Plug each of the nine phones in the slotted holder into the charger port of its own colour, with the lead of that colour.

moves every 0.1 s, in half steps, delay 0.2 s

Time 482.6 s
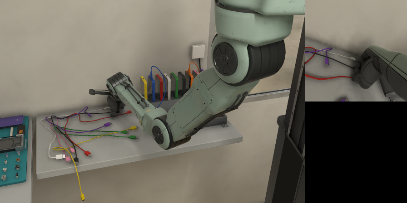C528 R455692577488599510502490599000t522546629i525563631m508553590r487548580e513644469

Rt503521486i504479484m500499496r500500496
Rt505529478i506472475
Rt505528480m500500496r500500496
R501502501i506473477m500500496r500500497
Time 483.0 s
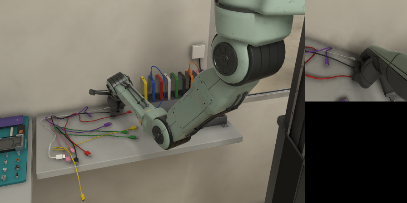C528 R455692577488599510502490599000t523548628i526562631m508552587r487549577e513644469

R501494501i506473478m500500496r500500497
R503486500m500500496r500501497
R500474500m500500496r500501497
R500470500t505525483i506476481m500500496r500501497
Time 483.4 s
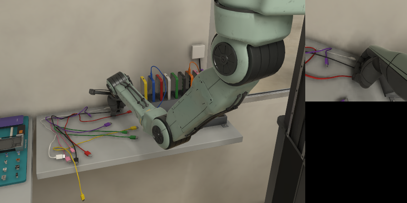C528 R456691577488599510502490599000t522549628i526561630m508552582r487549573e513644469

R500478500t504521486i505479484m500500496r500501497
Rt503518490i504482488m500500497r500501497
Rt502514493i503486491m500501497r500501497
Rt502513493
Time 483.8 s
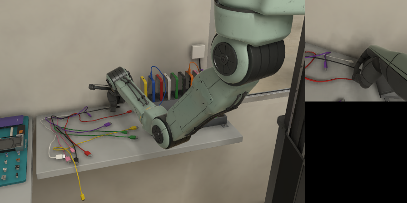C528 R456686577488599510502490599000t522549628i525561630m508552577r486550569e513643469

Rm500502499r500502499
Rt502514492
R500498497r500501500
R500490497
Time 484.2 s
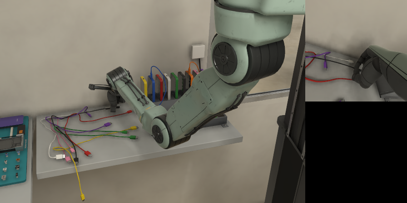C528 R456686577488599510502490599000t522548628i525562631m508554575r486552567e513643469

R500480497
R498468490497504500500
R496458480494512500500
R493454469493524502500t502516491i503484489
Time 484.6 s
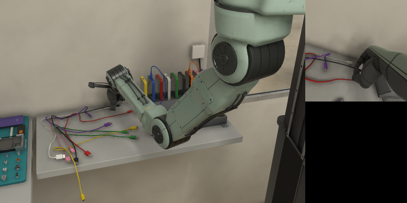C528 R456683576488599510502490599000t522548628i525562631m508554575r486552567e513643469

R491460459490534502500t503518489i504482487
R492480452489540501500t504521486i505479484
R491502450492540500500t504524484i505477482
R493522456494534500500t505526482i506475479
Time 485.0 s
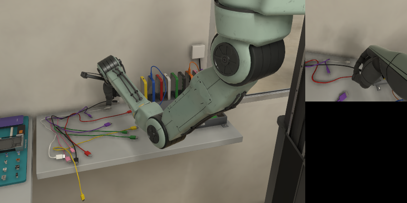C528 R454674569488599507522496597000t522548628i525562631m508554575r486552567e509642468

R498538466496524499500t506529479i507473476
R502542480
R504538490t505527481i506474478
R503526497t504524484i505477482m500500499r500500499
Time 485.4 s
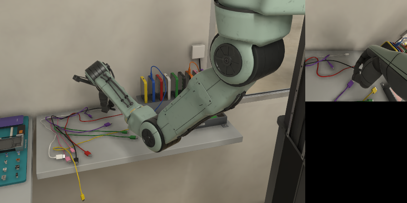C528 R453680560489599506543500590000t522549628i525562631m508554575r486552567e505643465

R501516499500498500500t504520487i505480485m500501497r500501498
R501508499t503516490i504483488
Rt502514492i503486490m500500499
Rm500499502r500500501
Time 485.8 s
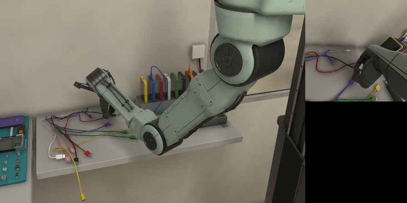C528 R454685559489599505543500590000t522548628i525562631m508555573r486553566e506644463

hold
Rr500499501
Rm500500501
hold
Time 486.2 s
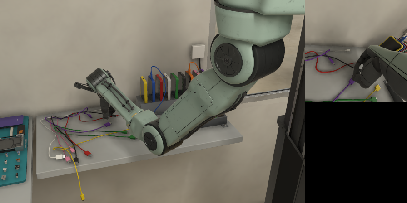C528 R454685559489599505543500590000t522548629i525562631m508554574r487553566e507644463

hold
R500494494500498500500
R499490489500494500500
R496486480500492497500r500500501
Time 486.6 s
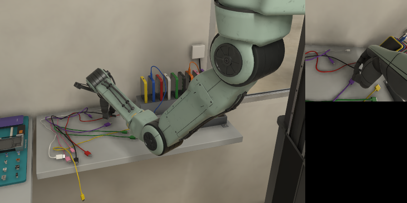C528 R454685559489599505543500591000t522548629i525562631m508554575r487552567e507644463

R494482473497490495500
R491484468495486488500
R490492469493484481500
R490504475493482472500
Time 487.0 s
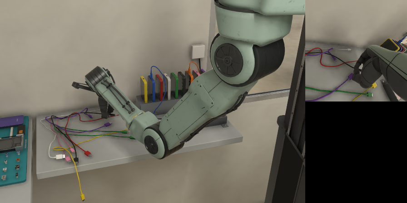C528 R453682554492600504536500593000t522548629i525562631m508554575r487552567e507646461

R492514482491480465500
R494520492491480465500
R499520499491482468500
R501516501494486476500
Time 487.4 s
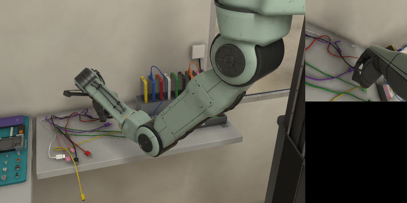C528 R452683549514599498522499598000t522548629i525562631m508554575r487552568e503644460

R501510501498492485500
hold
R500500500
hold
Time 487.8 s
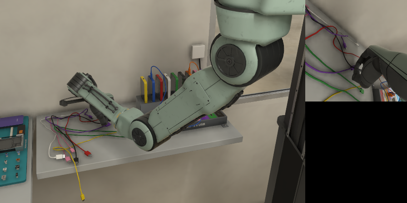C528 R453686549531595496513500599000t522548629i525562631m508554575r487552568e498640462

hold
R502500504500494500500
R503500511500488500500
R507502519500480503500
R509504529500472506500
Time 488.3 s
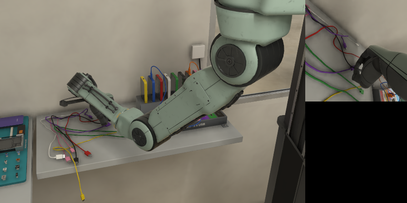C528 R453687550531595497511500599000t522548629i525562631m508554575r487552568e498640462

R511506539499464507500t503515491i504484489
R510506546498456509500t503518489i504481487
R509508550497452513500t504521486i505479484
R507508552494452516500t505524484i506477482
